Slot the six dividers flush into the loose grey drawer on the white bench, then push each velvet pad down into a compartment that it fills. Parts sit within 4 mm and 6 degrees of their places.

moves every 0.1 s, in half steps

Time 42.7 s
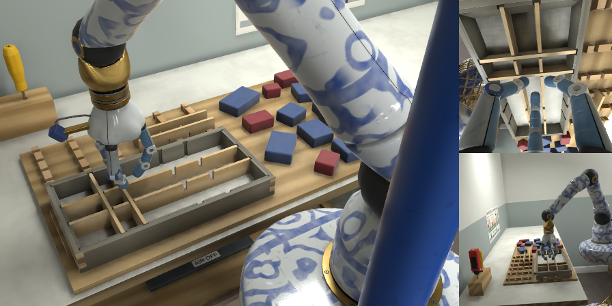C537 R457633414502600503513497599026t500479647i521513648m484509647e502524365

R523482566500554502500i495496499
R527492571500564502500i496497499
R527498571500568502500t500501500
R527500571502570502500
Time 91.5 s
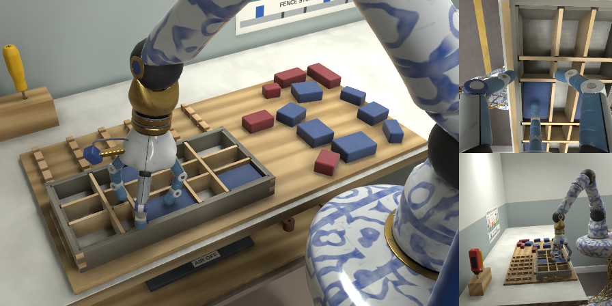C537 R466639398484598491496509600073t500455647i539522647m462522646e528523376

R500504500
hold
Rm499501501
R500500500m498501501
R500488500
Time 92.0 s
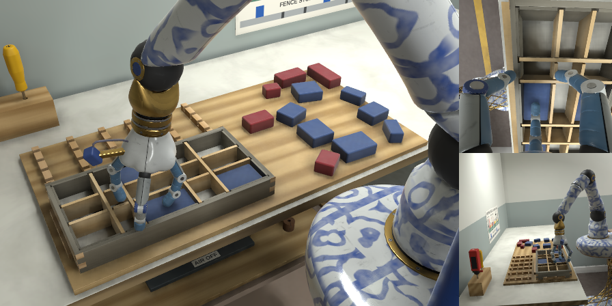C537 R466640397484598490496509599073t500455647i539522647m462522647e528523376

R505472503
R526462513500500500500
R552462527500500498500m500499500
R577474542501502496500
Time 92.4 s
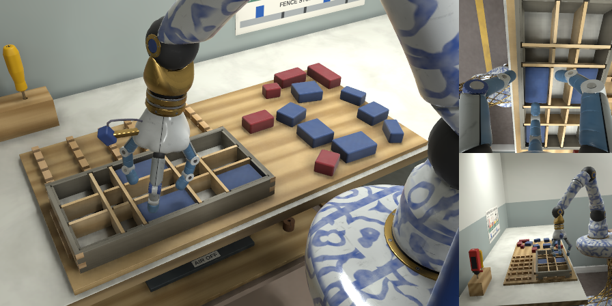C537 R474632402484598490496509600074t500455647i539522647m461522647e535519376

R596488552501502494500m501500500
R605496556503502495500
R607498556504504493500
R607498556504504493500
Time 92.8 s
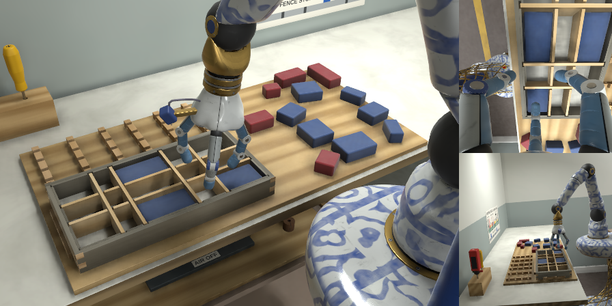C537 R496631414487599493499507600074t500455647i539522647m461523647e547513380

R607500556502502492500e537486509
R609500557502502492500
R609500557504504493500
R609500557504504493500
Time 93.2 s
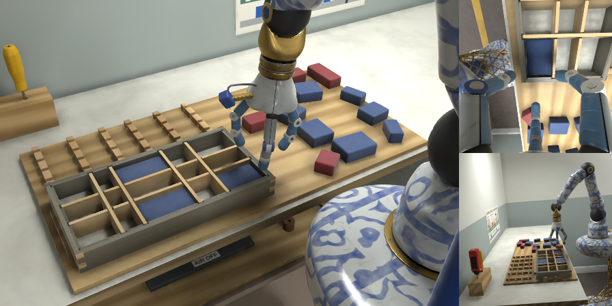C537 R520631427490599495501505600074t500455647i539522647m461523647e555510383

R609500557504502491500
R609502557504502491500
R607502556504504493500
R609500559504504493500
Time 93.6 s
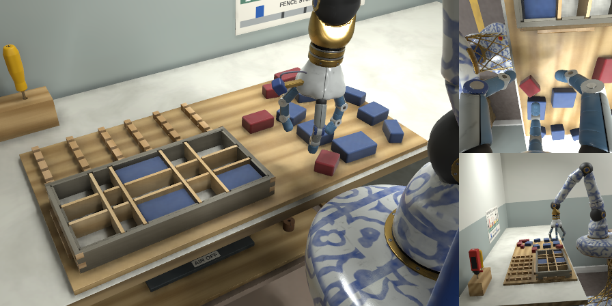C537 R543631440494600497504503600074t500455647i539522647m461523647e561510388

R609500559504502491500
R605506556504502491500
R600512553504504493500e487514542
R583522543e482518547
